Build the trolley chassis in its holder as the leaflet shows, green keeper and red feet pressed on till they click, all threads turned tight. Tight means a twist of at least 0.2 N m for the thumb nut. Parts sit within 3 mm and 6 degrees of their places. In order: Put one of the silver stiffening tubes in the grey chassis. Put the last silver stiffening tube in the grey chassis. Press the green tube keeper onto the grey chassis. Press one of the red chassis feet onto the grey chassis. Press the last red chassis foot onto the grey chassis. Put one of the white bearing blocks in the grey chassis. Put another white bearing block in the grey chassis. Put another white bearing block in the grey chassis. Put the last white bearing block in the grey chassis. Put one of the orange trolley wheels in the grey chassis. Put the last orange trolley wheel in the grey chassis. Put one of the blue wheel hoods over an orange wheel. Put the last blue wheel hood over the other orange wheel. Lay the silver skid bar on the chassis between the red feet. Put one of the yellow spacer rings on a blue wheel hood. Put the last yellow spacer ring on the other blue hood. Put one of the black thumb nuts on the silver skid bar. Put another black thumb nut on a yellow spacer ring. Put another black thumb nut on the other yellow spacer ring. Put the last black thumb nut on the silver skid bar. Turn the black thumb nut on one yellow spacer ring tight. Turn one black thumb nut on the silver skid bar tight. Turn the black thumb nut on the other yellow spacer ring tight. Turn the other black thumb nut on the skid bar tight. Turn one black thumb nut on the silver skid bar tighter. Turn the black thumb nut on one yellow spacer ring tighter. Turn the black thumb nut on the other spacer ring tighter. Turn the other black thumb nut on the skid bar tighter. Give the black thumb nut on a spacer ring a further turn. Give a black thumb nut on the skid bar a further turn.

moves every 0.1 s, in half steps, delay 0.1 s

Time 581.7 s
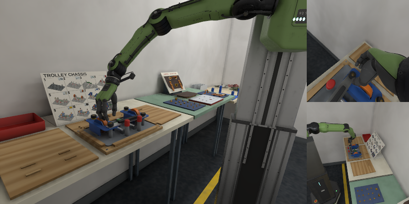C515 R456568425509600501454505411040t514519625i524574626m506574625r490540566e507466459

R500506500500504502500
R500500500
hold
hold
hold
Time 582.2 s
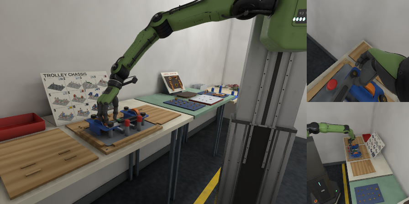C515 R456570425507600500452504413040t514519625i524574626m506574625r490540566e508466460

hold
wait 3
R500510500499498508500t501504500i500498500m500499500
R502522500498498514500t501510498i499495499m500495499r500501498
R504524500498500514500t501504500i500498500m500498500r500501500
R502522500499500512500t501509498i499495499m500495499r500500498
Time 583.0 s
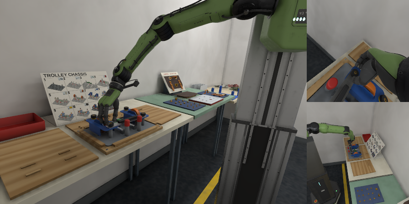C515 R456573425499600500452499412030t515526624i523570625m506571625r490541565e510471462

R502514500499500508500t500496501i500501501m500500501r500499501
Ri500501500
Rt499494501
Rm500501500
Rt499497500
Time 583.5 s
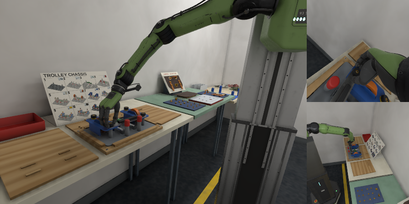C515 R456575425496600499452497412033t515523624i523571625m506571626r490540566e512473463

Rt500497500
Rt500503500i500497500m500495499
Rt500504500i500496500
Ri500496500m500495500
Rt500505500i500496500m500496500
Rt500504500i500496500m500496500
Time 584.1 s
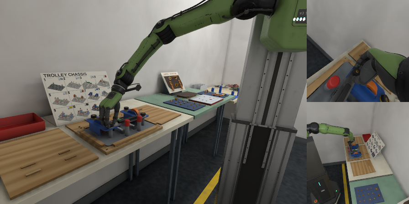C515 R456575425496600499452498412025t515525624i523566625m506565625r490540566e512473463

Rt500504500i500496500m500495500
Rt500505500i500501500m500500501
Rt501507498i500498499m500498499
Rt502519494i499492497m499492496r500501498
Rt503529488i498485495m499486493r500500497
Rt503530488i498485495m499485493r500500497
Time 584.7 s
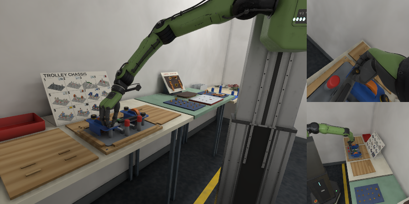C515 R456575425496600499452498412018t515530624i524564625m506562625r490540564e512473463

R500500498500508498500i498484495r500500497
R498498496503518494500r500500497
R498500496505524493500r500500497
R498500498505528493500t505530488i497486495r500500497
R498500498505530494500
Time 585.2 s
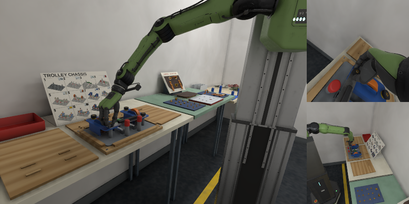C515 R456575425501600502438502422017t513530624i524562625m506561624r490540559e510470462

R498500498505530494500t506531487r500501498
R500498498504530496500
R500500498504530498500
R500500498502532500500t507531487r500501499
R500498500502532500500
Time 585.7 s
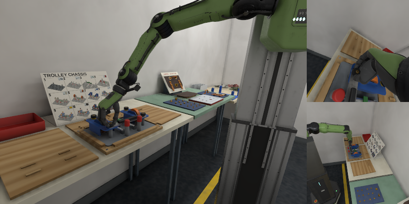C515 R456575425505600504418506443017t513529624i524562624m506561624r490541557e508466460

R502498500500530502500
R502500498500530504500m500488495r499501499
R502498500497528506500
R502498500497524506500
R502500498498518504500
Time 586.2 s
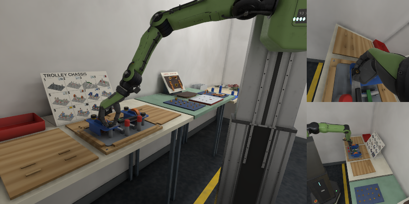C515 R456575425501600502406502467017t514530624i524563625m506561625r489543556e508466461

R502500498498514502500
hold
R500500498500502500500
hold
hold
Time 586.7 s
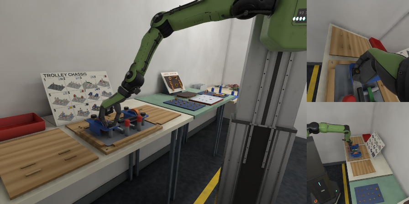C515 R457575425500600500404500473017t514530624i524563625m507562625r489543556e509466461

Rt503516495i499492498m499493497
Rt500499500i500499500m500499500
Rt500499500i500501500m500501500
Rt500498500i500503500m500503500
Rt500498500i500504500m500504500
R500500500502496498500t501495500i500507500m500508500r500499502
R498500498505478494500i500504500r500499505
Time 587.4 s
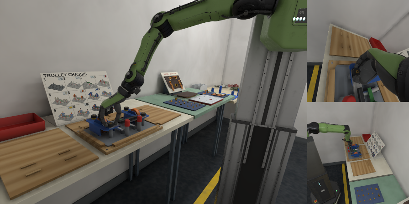C515 R457575425500600500404500472025t514526624i524567625m506566625r489543556e508466460

R498500498507460491500t501497500m500504500r501499505
R498500498503442492500t501500500i500501500r501499506
R500500500498432496500r500499505
R504498502496434504500r500499504
R504498502493442507500
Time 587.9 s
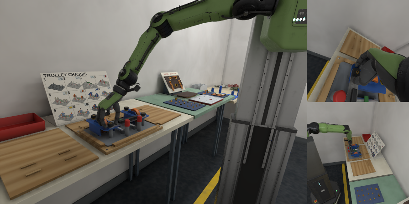C515 R456575425504600504428506431033t515523624i524571625m506571625r490541564e509468461

R504500502493454509500
R502500500493468509500
R502500500495484506500
hold
hold
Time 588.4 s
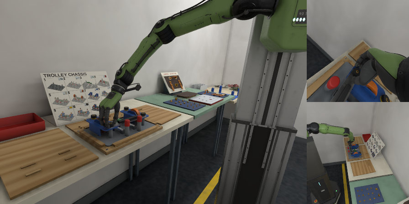C515 R457575425497600499453498412033t515523624i524571625m506571625r490540565e512473463

hold
Rt499500500
hold
Rt500504500i500497500m500497500
Ri500496500m500496500
Rt500505500i500496500m500496500
Rt500504500i500496500m500496500
Rt500504500i500496500m500496500
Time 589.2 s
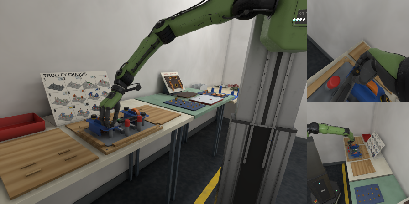C515 R457575425497600499452498412025t515526624i524567625m506567625r490540565e512473463

Rt500504500i500496500m500496500
Rt500501500i500501500m500496500
Rt501512497i499495499m500496498r500500499
Rt502524492i498489497m500491496r500500497
Rt503533486i498485494m499486493
Rt504531487i498485495r500500497
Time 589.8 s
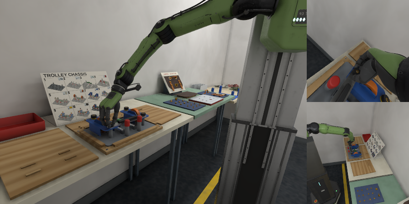C515 R457575425497600499452498412018t515530624i524564625m506563625r490540563e512473463

R500500498502508498500t504531487i497484494m499485493r500500497
R500498498503518494500m500486494
R498498498505524493500r500500497
R498500498507528493500t504523492i498487496m500489496
R498500498505530494500t504522493i499489497m499490497r500501497
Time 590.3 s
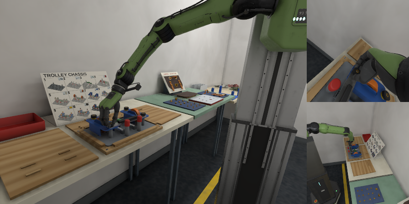C515 R457575425501600502440502420018t514530624i523563625m506563624r490540559e510469462

R500498498504530496500m499490496
R500500500504530496500t505527490i498489496m499489495
R500500500504532498500t504525491i498489497m500490496r500501499
R500500500504532500500t505527490m500490496
R502500500502530502500t506530488i498488496m500489495r500501499
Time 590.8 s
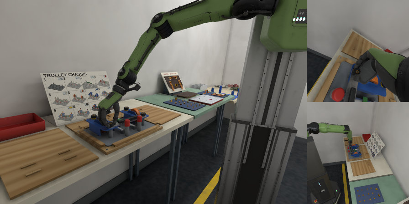C515 R457575425505600505420507441018t513529624i524562625m506562624r490542556e508466460

R502500500500530502500t507532487i498487495m499487494r500501499
R502500500498530504500t507533486i498487495
R502500500498528504500t508533486
R502498502497526506500
R502498502498520504500i497486495
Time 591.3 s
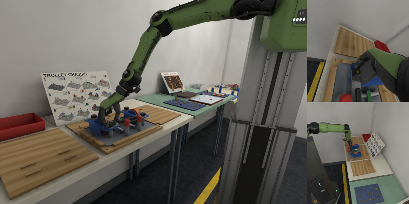C515 R457575425502600502407503465017t513530624i524562625m505562624r490543555e507465460

R502498500498514504500
hold
hold
Rt506524491i498489496m500490496
Rt502508498i499496499m500496499
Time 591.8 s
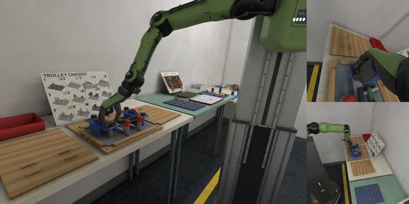C515 R457575425500600501404501473018t513529624i524563625m505563625r490543555e508465460

Rt500499500i500501500m500501500
Rt500498500i500502500m500502500
Rt500498500i500503500m500503500
R500500500500496498500t500497500i500504500m500504500
R500500498503478494500t501494500i500506500m500506500r500498505
R498500498505460491500t502496500i500504500m501504500r500499505
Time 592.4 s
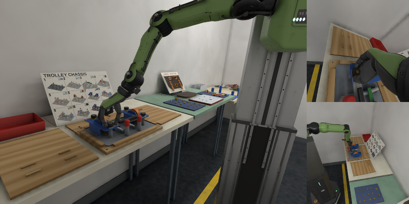C515 R457575425502600502406503466029t513525624i524569625m505568625r490542557e507465460

R498502500503442492500r500499505
R500500500500432496500r500499506
R502498502496434504500
R504498502491442507500m500501500r500499504
R506500503491454509500
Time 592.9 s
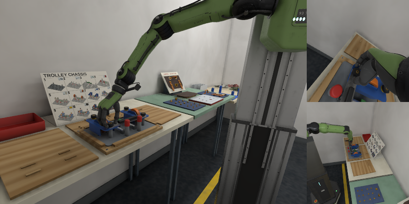C515 R457575425500600502443501418033t514522624i524571625m506571625r490540566e510470462

R504500500493468509500
R500500500497484506500
hold
hold
hold
R502500500
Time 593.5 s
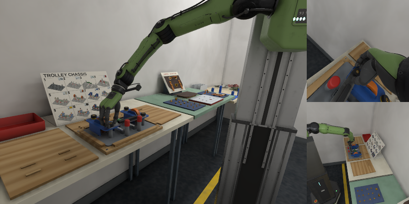C515 R457575425497600500452498412033t514522624i524571625m506571625r490540566e512472463

hold
hold
R502502500
Rt501501500
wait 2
Rt501504500i500497500m500497500
Rt501505500i500496500m500496500
Ri500496500m500496500
Rt500504500i500496500m500496500
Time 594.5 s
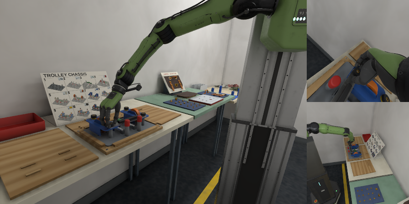C515 R457575425497600500452498412026t515526624i524567625m506567625r490540566e512472463

Rt500504500i500496500m500496500
Rt500504500i500496500m501500500
Rt500505500i500501500m500501500
Rt501511497i499495499m500494498r500500499
Rt502523492i498489496m499488495r500500497
Rt504531487i497483494m499483493
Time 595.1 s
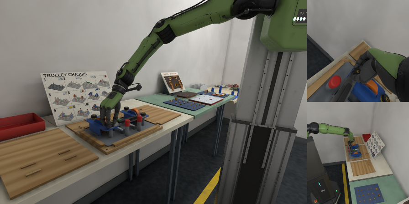C515 R457575425497600500452498412019t515530624i524564625m506565625r490540565e512472463

Rr500500497
R498500498500508496500r500500497
R498500498503518494500r500500497
R496500498505524493500t502527489i498486495m500486494r500500497
R496500498505528493500t501521493i499490497m500489496r500501497
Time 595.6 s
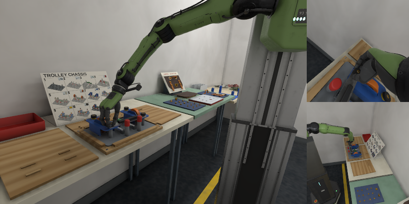C515 R457575425501600502440502420018t514530624i524562625m506564625r490540559e511470463

R496500500507530495500t503524491i498489497m500488496r500501497
R496500500507530495500t504523492i498491497
R496500502504530496500t505525490i498491497r500501498
R498500502502532498500t506528488i498489496m499486494
R500500502502532500500t507532487i498489496m499485494r500501499
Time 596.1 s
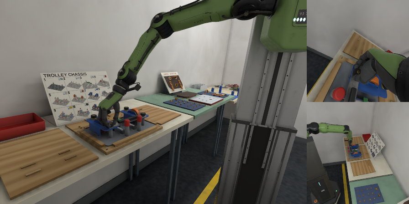C515 R457575424505600504422507438017t512530624i523560624m506564625r490542556e508466460

R498500504502532502500r500502499
R498500504502532504500t508531487i498489496
R500500504500532504500
R500500504498528504500
R500500504497524506500
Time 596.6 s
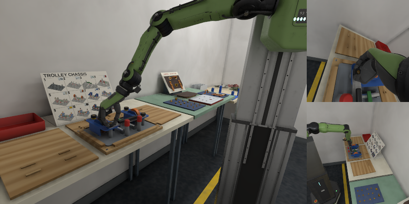C515 R457575424503600502408504462017t512530624i523560624m506565625r490544555e508465460

R499500506497520506500
R499500506498516504500
Rt510531487m499484493
hold
hold
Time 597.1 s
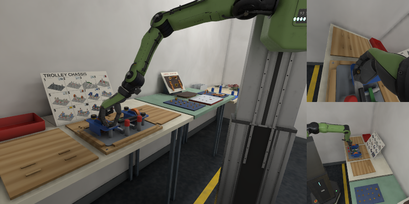C515 R457575424500600500404500472017t512531624i523560624m507565625r490544555e508466461

Rt505516495i499494498m499491497
Rt499500500i500499500m500499500
Rt499499500i500501500m500501500
Rt500498500i500503500m500503500
Rt500497500i500504500m500504500
R500500502502496498500t501494500i500507500m500506500r500499503
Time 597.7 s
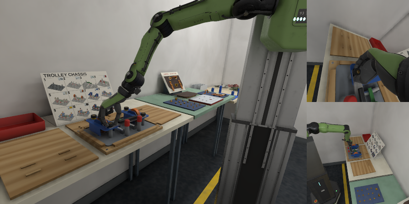C515 R457575425500600500404500473023t512527624i524563625m507567625r490544555e508466461

R500500500505478494500t502495500i499508500m500503500r500497506
R500500496505460491500r500497506
R498502496503442492500i500502501r500498506
R500500498500432496500t501500500r500500505
R502500502496434502500
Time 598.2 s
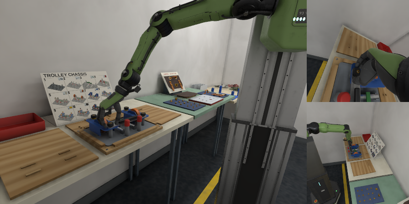C515 R457575425504600505423506436034t514522624i524571626m507571625r490540564e508467461

R504498502491442507500r500500502
R504500502491454509500
R502500500493468509500
R502500500497484506500
hold
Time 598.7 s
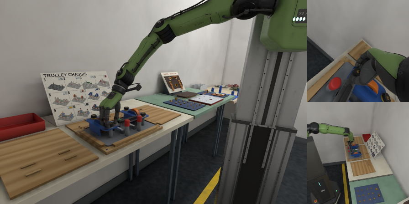C515 R457575425497600499452498412034t515522624i524571626m507571625r490540566e512473463

hold
hold
Rt500503501i500494500m500496500
Rt500504500m500495500
Rt500505500i500493500m500495500
Rt500506500i500493500m500495500
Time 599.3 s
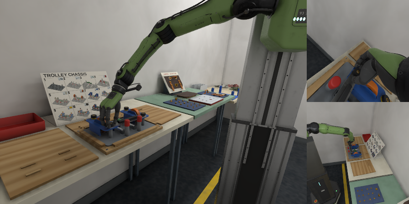C515 R457575425497600500452498412027t515524625i524566626m507567625r490540566e512472463

Rt500505500i500493500m500499500
Rt500505500i500498500
Ri500499499
Rt501513497i498491497m499493498r500500499
Rt503524492i497484495m499487495r500500497
Rt504532486i497480492m499483492
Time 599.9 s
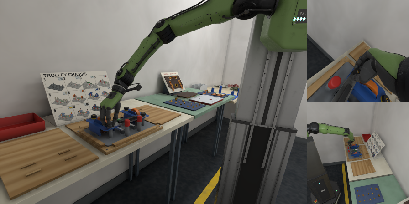C515 R457575425497600500452498412018t515530625i524561626m506564625r490540565e512472463

Rm499484493r500500497
R498502500500506498500t504532486i496481493m499484493r500500497
R498500500502512496500i495482493
R498500500503514494500r500500497
R498502500503518494500
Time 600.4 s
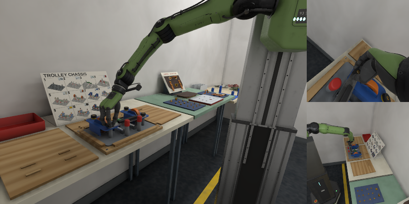C515 R457575425499600501446500416016t514530624i525559626m506564625r490540560e511471463

R498500500505520494500r500501497
R498500502504518496500
R496502502504518496500
R498500504504520496500t508533486i496485494r500501499
R498500504504522496500
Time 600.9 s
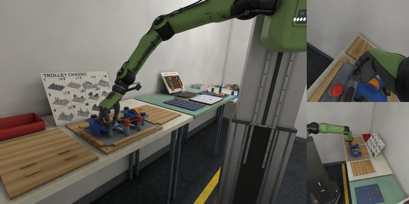C515 R457575424503600504433505426016t511530624i525557625m507564625r490542557e509468461

R496500504502522498500
R498500504502520498500t510533486m499483493r500501499
R497500506504520500500
R498500504504522500500t513534486
R497500506502522500500
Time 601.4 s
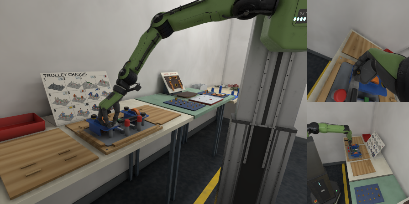C515 R457575424505600504419507442015t509529624i525556625m507565625r490543556e508466460

R497500506502522500500
R497500506502522502500t515534485
R497500506502522502500
R497500506500522502500
R497500506500522504500t517534485m498482492
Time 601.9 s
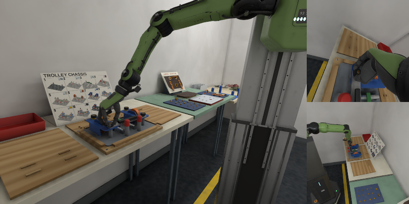C515 R457575424504600503411505456015t508530624i525555625m507565625r490543556e508465460

R497500508500522504500
R497500508498520504500t519534485i495486494m499482492
R497500508498518504500
R497500508500514504500
R497500508500512502500t520534485i495484493
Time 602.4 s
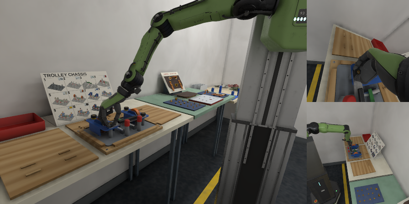C515 R457575424501600500405501469015t508530624i525556625m506564625r490543556e508466461

hold
hold
Rt515527490i497488495m500486495
Rt506509498i499496498m500495498
Rt500499500i500501500m500501500
Rt500498500i499502500m500502500
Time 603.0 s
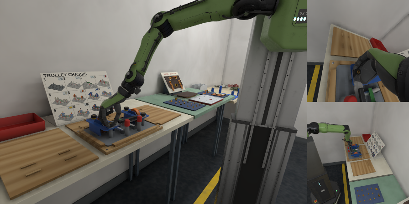C515 R457575424501600500404500472017t508529624i526557625m506565625r490543556e508466461

Rt501497500i500503500m500503500
Rt501496500i500504500m500504500
Rt504490500i500516500m500510500r500498504
Rt505493500i500518499m500507500r500497506
Ri497513499m500502500r500498508
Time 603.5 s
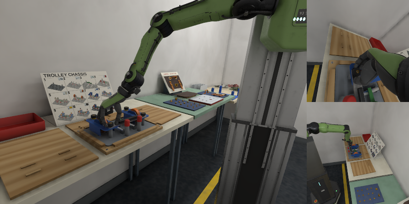C515 R456575425500600500404500473039t512520624i526572625m506575626r490541559e508466461

Rt503500501i498502500
R502498498502502500500i499497501r500500504
R502488498507504505500t501501500
R500478496511508507500i500498500
R503474494510516515500
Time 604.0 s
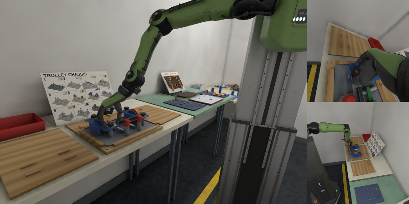C515 R456572425496600506403497477038t515520624i524573626m506573626r490540566e505462457

R504474496507522523500
R506468499507522527500
R506462501509520529500
R506454501511516529500
R504448498510514531500
